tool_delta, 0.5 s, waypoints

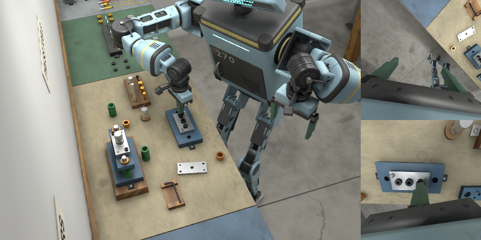R -43 1104 1123, -1 100 0, -53 0 85, 0. L 296 856 796, 0 100 0, -74 0 68, 110. Base. Camera 2060, -3 72 70, 100 4 0

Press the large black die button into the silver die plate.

R499500527500500500501 L500500500 B500500500
